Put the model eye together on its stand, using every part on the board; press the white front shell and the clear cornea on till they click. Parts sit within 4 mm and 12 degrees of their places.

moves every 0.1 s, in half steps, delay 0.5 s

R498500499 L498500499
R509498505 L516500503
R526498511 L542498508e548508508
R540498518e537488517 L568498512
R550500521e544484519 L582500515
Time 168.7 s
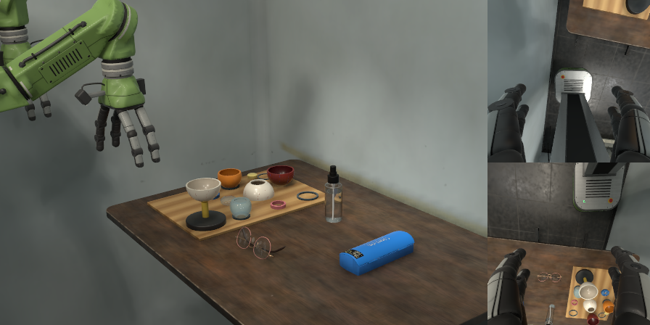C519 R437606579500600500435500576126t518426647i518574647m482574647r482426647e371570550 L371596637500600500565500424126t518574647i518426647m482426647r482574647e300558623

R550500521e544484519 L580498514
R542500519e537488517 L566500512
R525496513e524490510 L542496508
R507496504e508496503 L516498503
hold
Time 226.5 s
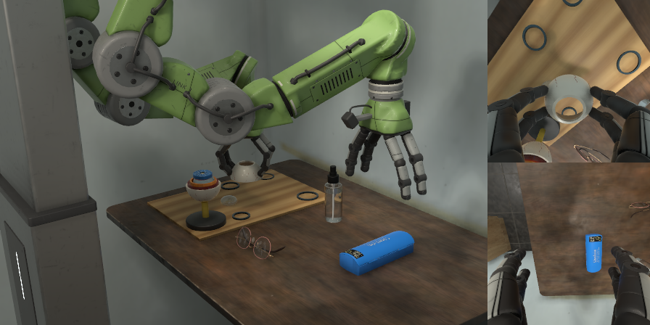C519 R558615547500600500448500585126t518426647i518574647m482574647r482426647e487575528 L494648661501600501597499476060t519538641i518462642m482461641r482539642e430590615

L445482443
L453506446
L462520456
L472518465
L484512480
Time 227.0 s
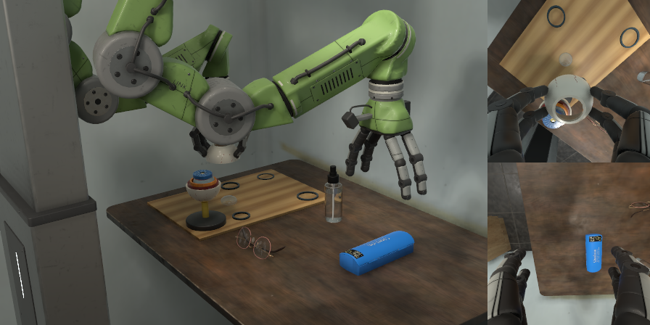C519 R558615548500600500448500585126t518426647i518574647m482574647r482426647e487575528 L479629645501600502597499476060t519538641i518462642m482461641r482539642e416585606

hold
hold
hold
L496514499
L494528498
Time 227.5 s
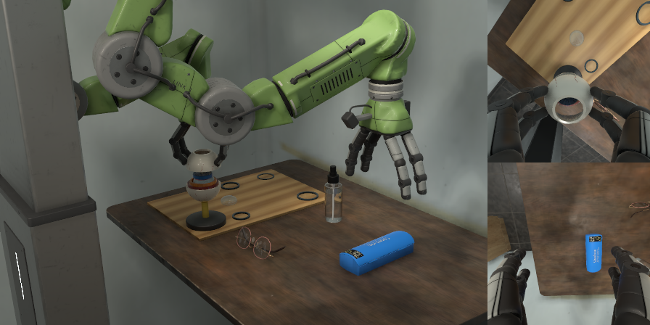C519 R558615548500600500448500585126t518426647i518574647m482574647r482426647e487575528 L470631633501600501597500476060t519538641i518462642m482461641r482539642e402583599

L496536499
L498536499
L498530499
L498522499
L498518499
L498516499
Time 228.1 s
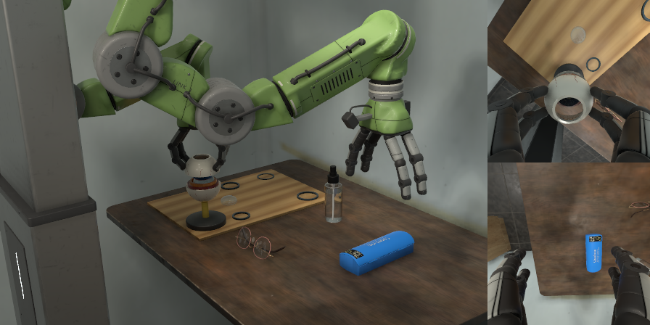C519 R558615548500600500448500585126t518426647i518574647m482574647r482426647e487575528 L469634633500600501597500476060t519538641i518462642m482461641r482539642e401584599

L496518501
L496522501
L496524501
L496524501
L496524501
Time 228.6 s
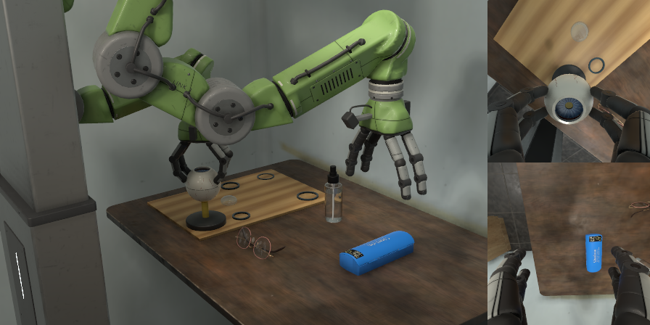C519 R558615547500600500448500585126t518426647i518574647m482574647r482426647e487575528 L469641633501600501597500476059t519538641i518462642m482461641r482539642e400586598

hold
hold
L496512501t500495500i500508500m500508500r500492500
L496502501t500499500i500500501m500500501r500500501
L496500501t500501502i500499502m500499502r500500502
L496494501t500501503i500499503m500498503r500501503
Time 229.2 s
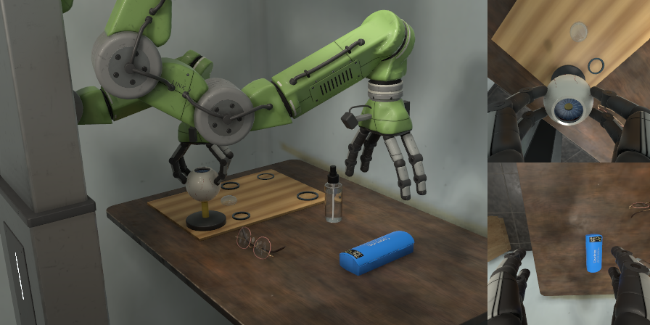C519 R558615547500600500448500585126t518426647i518574647m482574647r482426647e487575528 L469642632501600501597499476060t519538640i518461641m482460640r482539641e400586598

L497476501t500501504i500498504m500498504r500501504
L499452504t500502504i500498503m500498504r500502503
L505428516t500503503i500498502m500498503r500502502
L515422530t500503501i500498501
L532448549
L547484560t499501500i500499500
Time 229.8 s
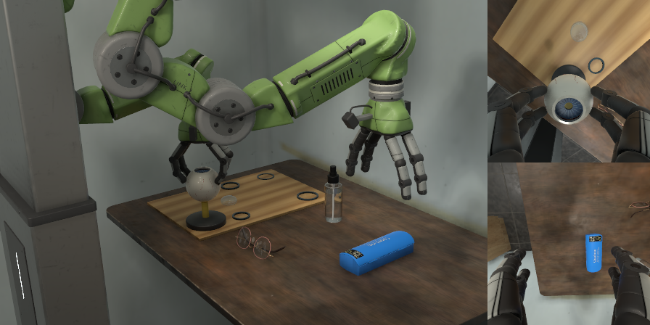C519 R558615548500600500448500585126t518426647i518574647m482574647r482426647e487575528 L469641633501600501597500476064t519540643i518460643m482458642r482541643e400586598

L558528558t499501500i500499500
L564556547
L556574546
L542578550
L521578558
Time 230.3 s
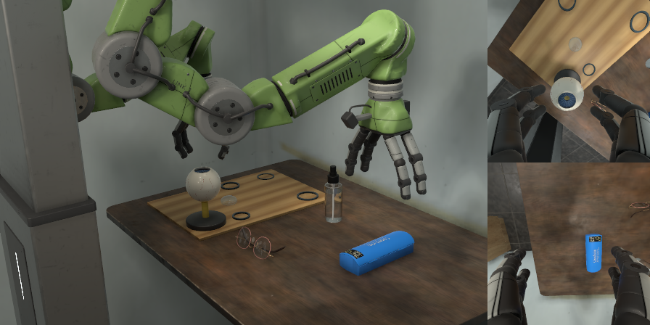C519 R558615547500600500448500585126t518426647i518574647m482574647r482426647e487575528 L472626639501600501597499476071t519544646i518456647m482455647r482544647e407582601

L500574561
L484568554
L475560536
L475546506
L476530483
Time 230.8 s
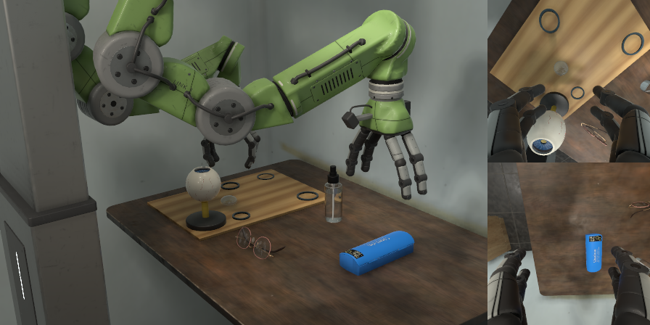C519 R558615548500600500448500585126t518426647i518574647m482574647r482426647e487575528 L487640653499600500597501476072t518544646i518456647m482455647r482544647e423588610

L484514480
hold
L499500497
hold
hold
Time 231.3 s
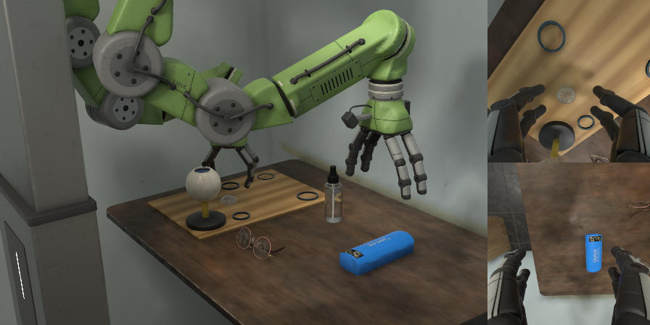C519 R558615548500600500448500585126t518426647i518574647m482574647r482426647e487575528 L484657664500600500597500476072t518544646i518456647m482455647r482544647e426592613

hold
L498510499t500494493i500506493m500506493r500494493
L499522497t500490488i500511485m500511486r500489485
L499530497t500488486i500511486m500512486r500489486
L498534499t500491494i500502499m500502499r500498499
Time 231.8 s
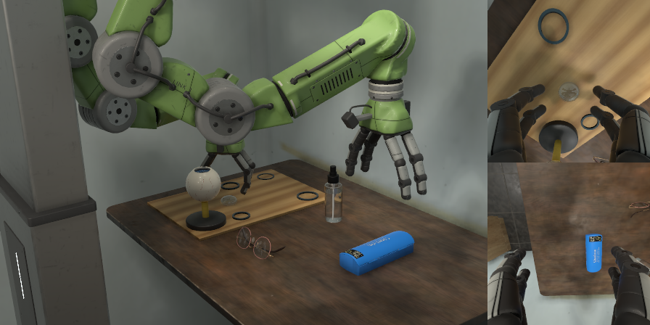C519 R558615547500600500448500585126t518426647i518574647m482574647r482426647e487575528 L482658661500600501597500476072t518544646i518456647m482455647r482544647e423592611

L498532499t500499502i500502502m500502502r500498502
L498526499t500505504i500503497m500503497r500497497
L498520499t500503497i500502494m500502494r500498494
L500514500t500497494i500501496m500501495r500499496
Lt500495496i500501499m500501499r500499499
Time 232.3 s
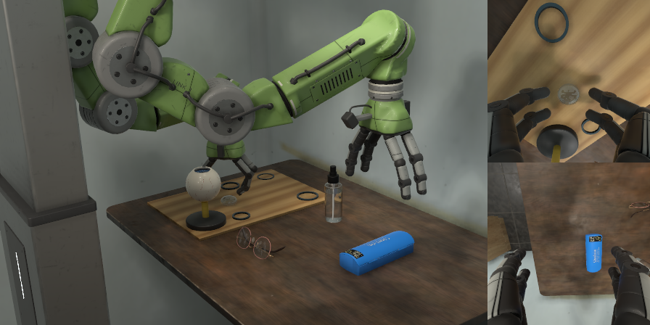C519 R558615548500600500448500585126t518426647i518574647m482574647r482426647e487575528 L482662661500600501597500476050t518534635i518467634m482467634r482533634e424593611

Lt500497498m500501500
Lt500501501i500504499m500504499r500496499
Lt500496498i500508497m500508497r500492497
Lt500495500i500502500m500503500r500497500
Lt500490500i500506501m500506501r500494501
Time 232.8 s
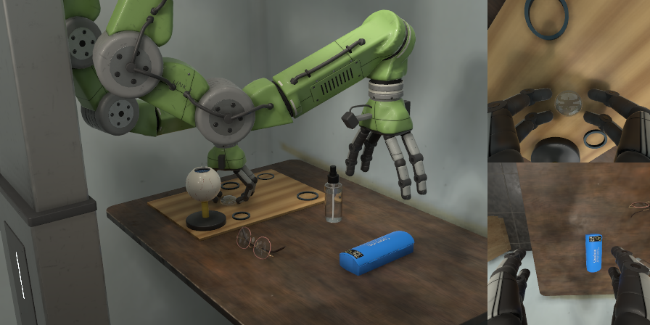C519 R558615548500600500448500585126t518426647i518574647m482574647r482426647e487575528 L482669661500600501597500476047t518532632i518469631m482470631r482530631e424594612

Lt500490500i500509501m500509501r500491501
Lt500491499i500511500m500510500r500490500
Lt500499500i500505500m500501500r500499500
Lt500502498i500503498m500504498r500496498
L498502499t500500497i500506496m500507496r500493496
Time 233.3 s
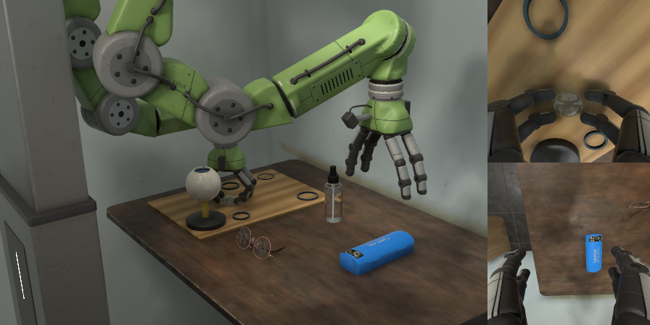C519 R558615548500600500448500585126t518426647i518574647m482574647r482426647e487575528 L482669661500600501597500476037t518528630i518475629m482475629r482525629e424594611

Lt500497497i500508495m500509495r500489495
L498498499t500498498i500507496m500508496r500491495
L502482494t500499499i500506497m500507497r500492496
L506462487t500498499r500491496
L513440473
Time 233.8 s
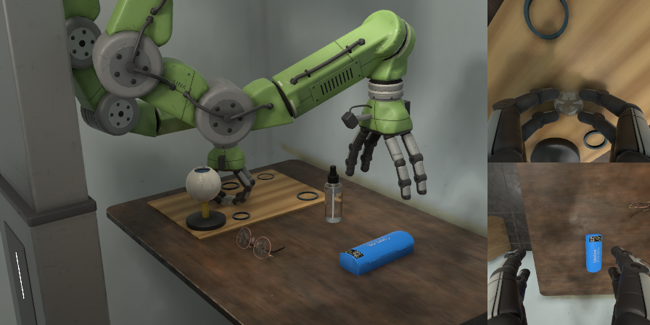C519 R558615548500600500448500585126t518426647i518574647m482574647r482426647e487575528 L482669661500600501597500476025t518521631i518480631m482479632r482521632e424594611

L520426460i500507497r500490495
L516414453t500497499m500508496r500489495
L505410453
L481408462
L459410471
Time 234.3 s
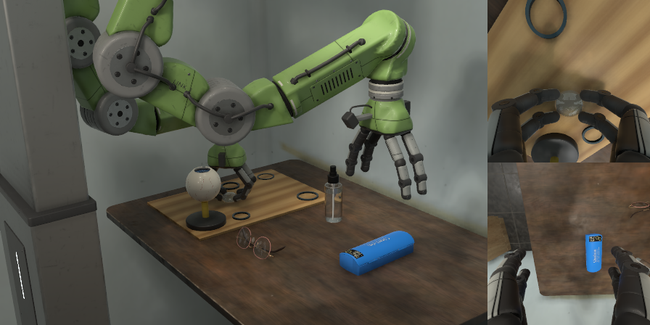C519 R558615548500600500448500585126t518426647i518574647m482574647r482426647e487575528 L483666660501600501597500476025t518522630i518481630m482480631r482522631e424593611

L445420471
L439436462
L448462448
L459488440
L470506445
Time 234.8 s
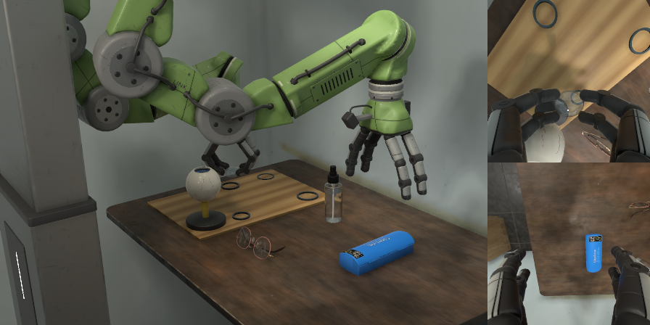C519 R558615548500600500448500585126t518426647i518574647m482574647r482426647e487575528 L485644650501600502597499476025t518522630i518481630m482480631r482522631e419589608

L478512459
L487510477
hold
hold
hold
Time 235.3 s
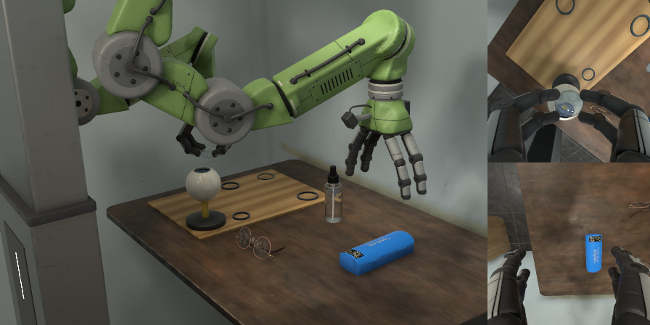C519 R558615547500600500448500585126t518426647i518574647m482574647r482426647e487575528 L472631638501600501597499476025t518522630i518481630m482480631r482522631e406584600

L499508497
L497518495
L497520497
L498518499
L500516500
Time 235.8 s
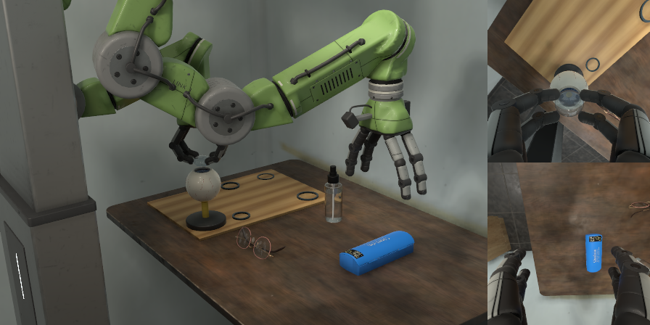C519 R558615548500600500448500585126t518426647i518574647m482574647r482426647e487575528 L469632633500600501597500476025t518522630i518481630m482480631r482522631e401584599

L498516499
L498516499
L498520499
L498522499
L498522499
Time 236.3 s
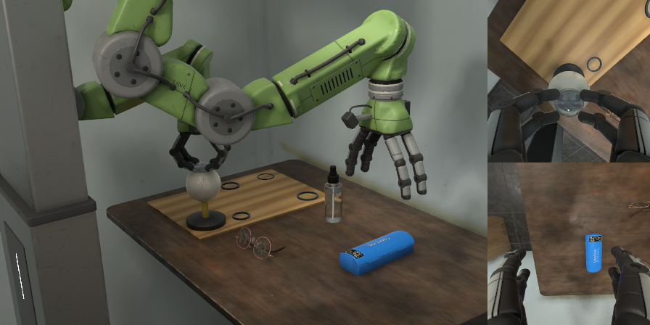C519 R558615548500600500448500585126t518426647i518574647m482574647r482426647e487575528 L469636632500600501597500476025t518522630i518481630m482480631r482522631e400585599

L496522499
hold
hold
L496510499t500499500i500505499m500505499r500495499
L496502499t500500501i500501500m500501500r500499500
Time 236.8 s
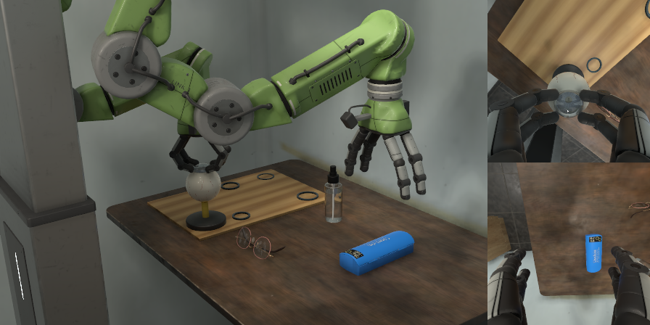C519 R558615547500600500448500585126t518426647i518574647m482574647r482426647e487575528 L469638632501600501597499476025t518521629i518479629m482479629r482521630e400586599

L498498499t500501500i500499500m500499500r500501500
L498494499t500502500i500498500m500498500r500502500
L500476500t500503500i500497500m500497500r500503500
L504456501t500505500i500495500m500495500r500505500
L513440505t500509502i500490503m500490503r500510503
L524434510t500511507i500486509m500486509r500513509
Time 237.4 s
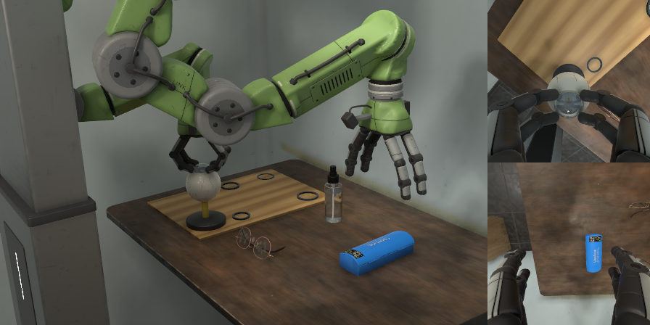C519 R558615547500600500448500585126t518426647i518574647m482574647r482426647e487575528 L469638632501600501597499476026t518521629i518479629m482479629r482521630e400586599

L535434516t500509507
L540442518t500505505r500506505
L538450517
L533458513
L526468511
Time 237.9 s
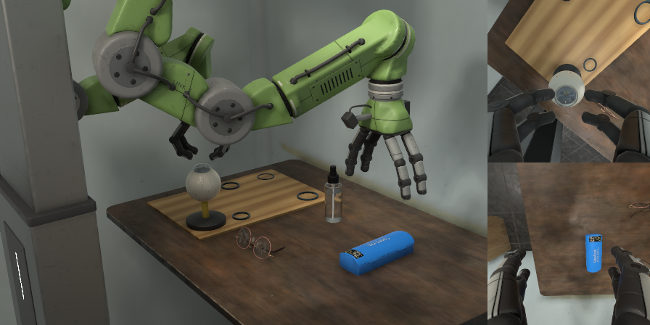C519 R558615547500600500448500585126t518426647i518574647m482574647r482426647e487575528 L471628633501600501597499476043t518530631i518471631m482471632r482530632e402583600

L518476508
L509486505t500501501
hold
L498498499
hold
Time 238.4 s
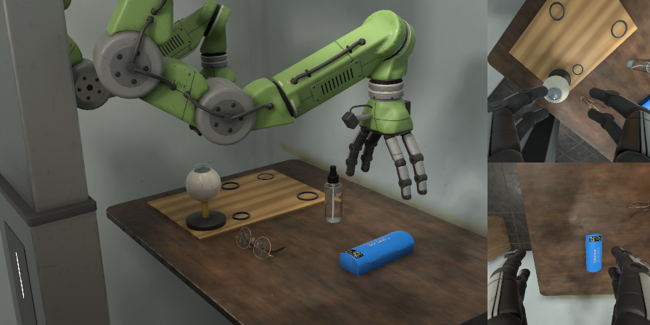C519 R558615548500600500448500585126t518426647i518574647m482574647r482426647e487575528 L480616637500600501597500476058t518537638i518462638m482462638r482538639e414577605

hold
hold
hold
hold
hold
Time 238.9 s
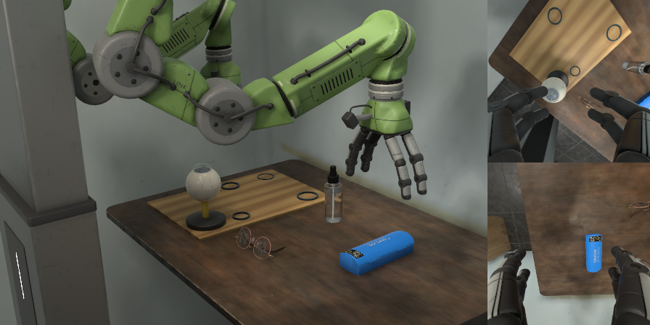C519 R558615548500600500448500585126t518426647i518574647m482574647r482426647e487575528 L483612638500600501597500476059t518538639i518462638m482462638r482538639e417575607

hold
hold
hold
hold
hold
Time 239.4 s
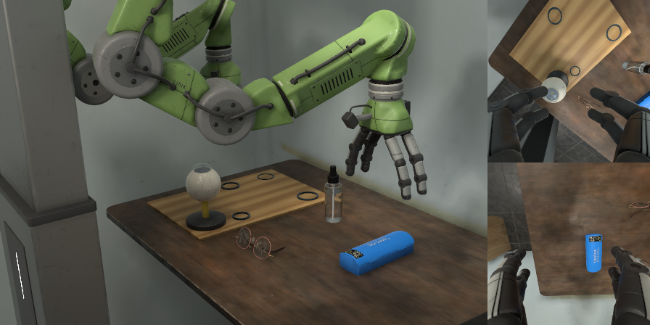C519 R558615548500600500448500585126t518426647i518574647m482574647r482426647e487575528 L483612638500600501597500476059t518538639i518462638m482462638r482538639e417575607

done
